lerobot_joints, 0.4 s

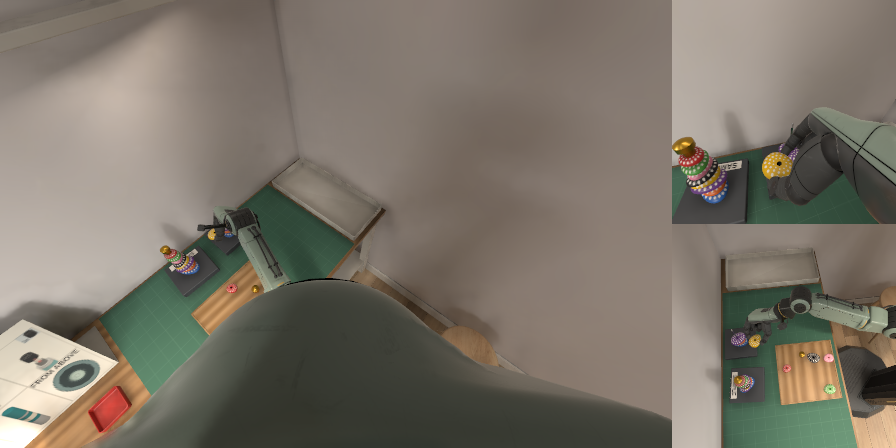R joints -26 16 87 17 -58 24, 613 375 201, -10 52 -85, 98 18 -1, 24, tips 20 27 148, 20 85 150, 8 54 76, -13 52 68. Torso joints 816. Base. Camera 99 -9 980, 53 -7 -84, -13 -99 0
{"j1.pos": -26.3, "j2.pos": 15.9, "j3.pos": 86.9, "j4.pos": 16.9, "j5.pos": -58.3, "j6.pos": 23.9, "grip.pos": 21, "thumb_x.pos": 19.6, "thumb_y.pos": 26.6, "thumb_z.pos": 148.5, "index_x.pos": 20.1, "index_y.pos": 85.5, "index_z.pos": 150.1, "middle_x.pos": 8.1, "middle_y.pos": 53.8, "middle_z.pos": 75.9, "ring_x.pos": -13.3, "ring_y.pos": 51.7, "ring_z.pos": 67.8, "t1.pos": 815.6, "forward.pos": 0.0, "left.pos": 0.0, "turn_left.pos": 0.0}

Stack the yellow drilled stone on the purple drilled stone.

{"j1.pos": -27.3, "j2.pos": 26.8, "j3.pos": 74.8, "j4.pos": 7.2, "j5.pos": -54.7, "j6.pos": 36.5, "grip.pos": 7, "thumb_x.pos": 21.1, "thumb_y.pos": 47.1, "thumb_z.pos": 143.5, "index_x.pos": 23.0, "index_y.pos": 64.5, "index_z.pos": 145.1, "middle_x.pos": 8.1, "middle_y.pos": 53.1, "middle_z.pos": 76.5, "ring_x.pos": -13.3, "ring_y.pos": 51.1, "ring_z.pos": 68.1, "t1.pos": 815.6, "forward.pos": 0.3, "left.pos": 0.0, "turn_left.pos": 0.0}
